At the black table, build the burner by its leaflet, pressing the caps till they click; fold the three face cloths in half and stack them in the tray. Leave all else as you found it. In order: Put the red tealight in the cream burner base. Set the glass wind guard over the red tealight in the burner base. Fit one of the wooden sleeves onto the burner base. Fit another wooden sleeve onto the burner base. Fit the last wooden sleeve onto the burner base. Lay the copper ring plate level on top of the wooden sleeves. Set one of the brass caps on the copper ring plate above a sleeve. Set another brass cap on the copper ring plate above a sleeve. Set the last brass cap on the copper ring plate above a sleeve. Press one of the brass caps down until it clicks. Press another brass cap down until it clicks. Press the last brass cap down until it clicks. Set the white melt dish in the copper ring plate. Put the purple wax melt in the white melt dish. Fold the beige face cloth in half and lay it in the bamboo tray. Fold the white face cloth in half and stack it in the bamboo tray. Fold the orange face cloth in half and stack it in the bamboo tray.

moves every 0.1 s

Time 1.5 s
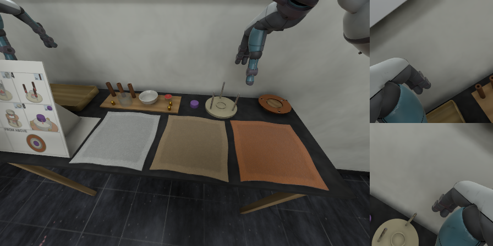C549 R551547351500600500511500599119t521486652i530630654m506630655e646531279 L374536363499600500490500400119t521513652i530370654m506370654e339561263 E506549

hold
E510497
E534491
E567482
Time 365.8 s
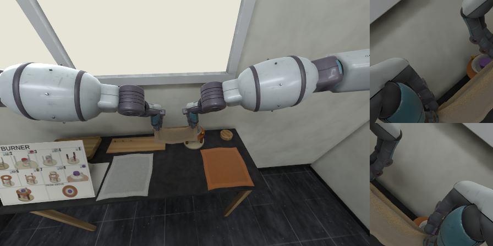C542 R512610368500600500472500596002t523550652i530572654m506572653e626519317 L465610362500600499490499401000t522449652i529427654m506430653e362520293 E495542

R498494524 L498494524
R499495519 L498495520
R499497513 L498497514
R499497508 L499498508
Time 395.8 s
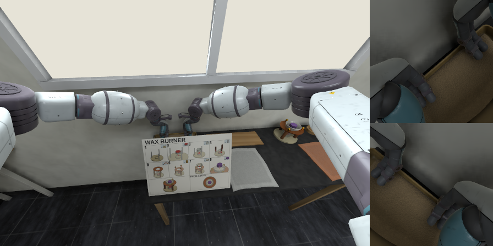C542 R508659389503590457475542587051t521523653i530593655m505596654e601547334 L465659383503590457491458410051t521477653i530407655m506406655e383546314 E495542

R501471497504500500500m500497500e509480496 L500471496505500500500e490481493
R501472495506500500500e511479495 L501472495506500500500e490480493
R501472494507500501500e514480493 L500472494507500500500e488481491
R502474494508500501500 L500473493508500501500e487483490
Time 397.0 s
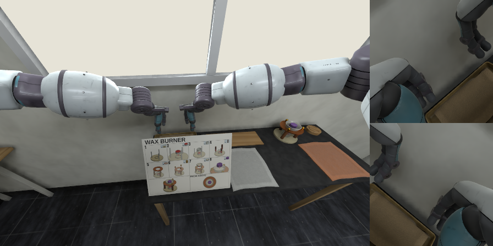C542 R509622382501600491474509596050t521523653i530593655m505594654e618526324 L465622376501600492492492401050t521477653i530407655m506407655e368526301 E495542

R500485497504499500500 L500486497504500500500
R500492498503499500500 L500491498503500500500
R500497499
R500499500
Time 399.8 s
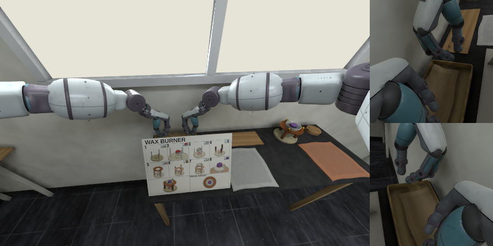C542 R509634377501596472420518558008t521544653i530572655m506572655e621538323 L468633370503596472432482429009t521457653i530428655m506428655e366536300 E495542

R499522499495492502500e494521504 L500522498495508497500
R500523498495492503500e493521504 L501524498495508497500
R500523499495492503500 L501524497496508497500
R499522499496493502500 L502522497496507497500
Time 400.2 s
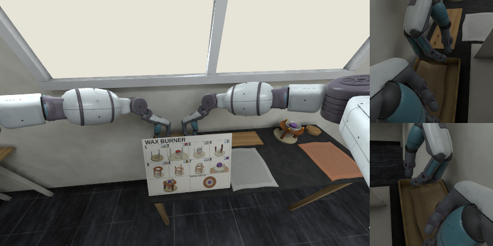C542 R509644376502594465413519546008t522543653i530572655m506572655e618548325 L468643369503594465423481440009t521457653i530428655m506428655e368546303 E495542

R499518499496494501500 L501518497496506498500
R500512499497496501500 L500512498498505498500
R500508499498497501500 L500509499499503499500
R500504499 L500504499499501500500
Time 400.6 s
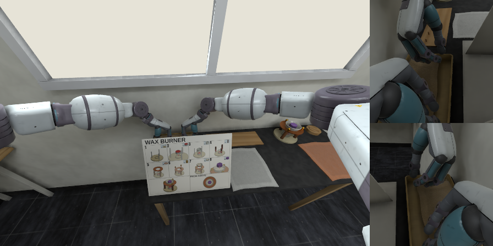C542 R509649376503592461410519539008t522543653i530572655m506572655e615554326 L468649368503592461418480446009t521457653i530428655m506428655e370553304 E495542

hold
hold
hold
Re499496501
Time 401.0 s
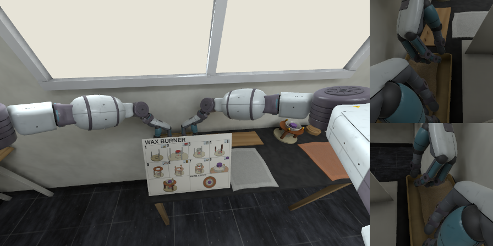C542 R509650375503592461410519538008t522543653i530572655m506572655e615555326 L468650368503592461418480447009t521457653i530428655m506428655e370553304 E495542

Re496486504
Re492477506
Re490474507 L500500500
Re489473507
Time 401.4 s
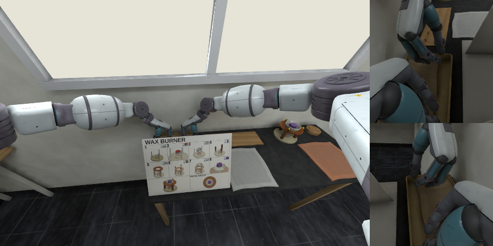C542 R509650376503592461410519538008t522543653i530572655m506572655e612546328 L469649368503592461418480447009t521457653i530428655m506428655e370553304 E495542

Re488475507
Re487475506
Re486475505
hold
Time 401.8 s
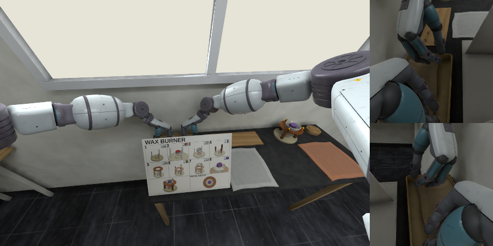C542 R509650376503592461410519538008t522543653i530572655m505572655e607536331 L469649369503592461418480447009t521457653i530428655m506428655e370553304 E495542

Re495493502
hold
hold
hold
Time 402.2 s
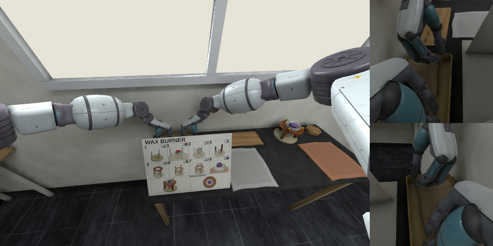C542 R509650376503592461410519538008t522543653i530572655m506572655e605534331 L468649368503592461418480447009t521457653i530428655m506428655e370553304 E495542

hold
R500502500 L500502500
R500504500e502506500 L500504500
R500506500e502509500 L500506500
R500506500e503509499 L500506500
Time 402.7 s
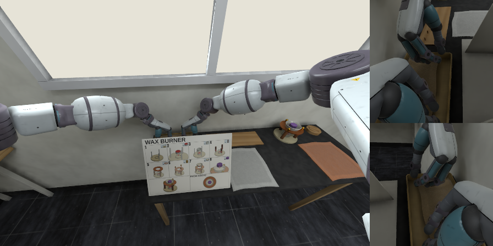C542 R509651375503592461410519538008t522543653i530572655m505572655e606536331 L469651368503592461418480447009t521457653i530428655m506428655e371554304 E495542

R500504501e502508499 L500504500
R500506499e502509499 L500506499
R499506499e502510500 L500506499
R500506500e502509500 L500506500
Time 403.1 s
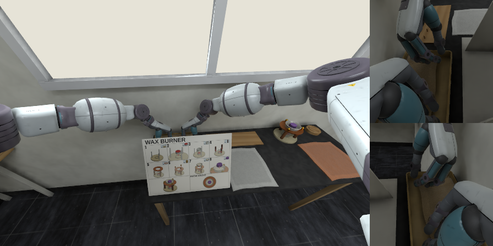C542 R509654376503592461410519538008t522543653i530572655m505572655e607540331 L469653368503592461418480447009t521457653i530428655m506428655e371555304 E495542

R500506500e502509499 L500506500
R500505500e502509499 L500505500
R500505500e501508500 L500505499499500500500
R501507499499500500500e500507500 L500507498
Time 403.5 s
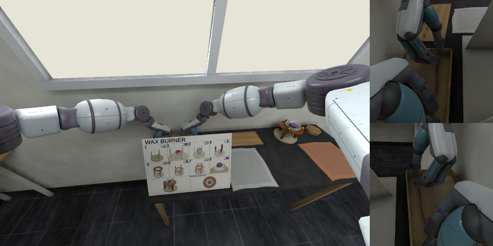C542 R509656375503592461410519538008t522543653i530572655m506572655e608543331 L468656368503592460418480447009t521457653i530428655m506428655e371557305 E495542

R500505500e499504500 L500505500
R499504501e499503500 L500505500
R500507499 L500508499
R500506500 L500506500
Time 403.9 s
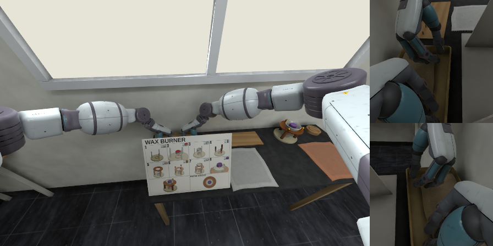C542 R509659375503592460410520538008t522543653i530572655m506572655e607546331 L469659367503592460418479447009t521457653i530428655m506428655e372558305 E495542

R500505501 L500504501
R500506500 L500506500e501501501
R500507499 L500507499500500499500e501501501
R500505499 L500505499e501502500
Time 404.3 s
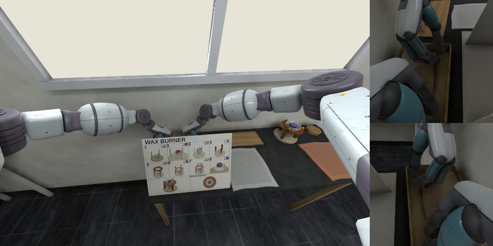C542 R509661375503592460410520538008t522543653i530572655m506572655e607547331 L469661367503592460418480447009t521457653i530428655m506428655e373559305 E495542

R500505500 L500505500
R500506500 L500506499
R500506499499500499500 L500507498
R500504500 L500504500
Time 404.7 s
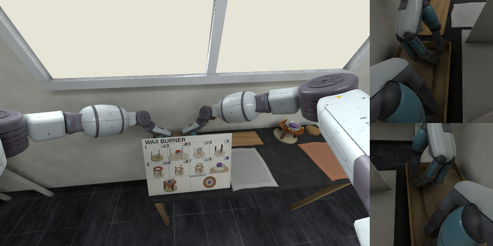C542 R509664375504591460410520538008t522543653i530572655m506572655e606549332 L469664367504592460418480447009t521457653i530428655m506428655e373561305 E495542

hold
R500501500
hold
hold
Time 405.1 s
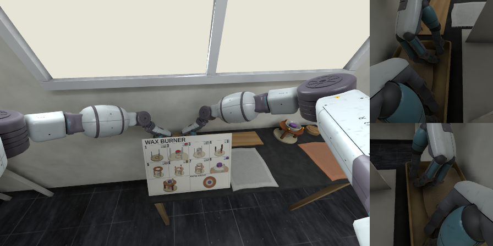C542 R509664375504591459410521538008t522543653i530572655m506572655e606549332 L469664367504592460418480447009t521457653i530428655m506428655e373561305 E495542

hold
L500502500
L500503500
hold
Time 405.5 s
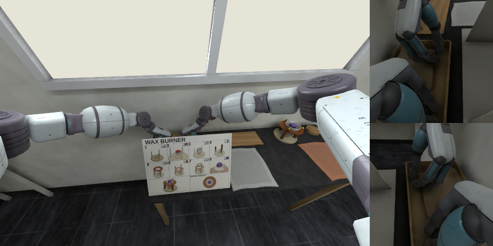C542 R509664375504591459410521538008t522543653i530572655m505572655e606549332 L469665367504592460418480447009t521457653i530428655m506428655e373562305 E495542

hold
L500501500
hold
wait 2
L500501500
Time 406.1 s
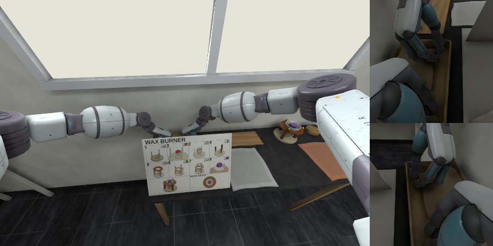C542 R509664375504591459410521538008t522543653i530572655m506572655e606549332 L469665367504592460418480447009t521457653i530428655m506428655e373562305 E495542

hold
L500501500
L500501500m500499500
Lm500499499
hold
L500501501
L500500503
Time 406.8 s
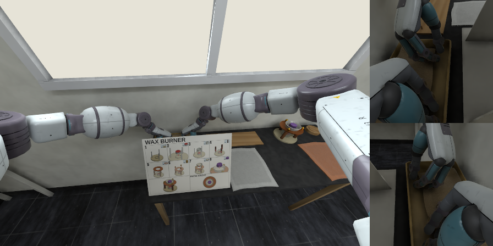C542 R509664375504591459410521538008t522543653i530572655m505572655e606549332 L469666368504592460418480447009t521457653i530428655m506428654e373562305 E495542

L500500504m500499501
L500501504
L500501503
L500501503
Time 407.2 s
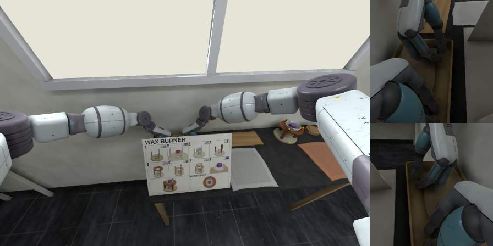C542 R509664375504591459410521538008t522543653i530572655m506572655e606549332 L469666369504592460418480447009t521457653i530428655m506428654e374563306 E495542

L499501504
L499501504
L499500504
L500500504m500498502
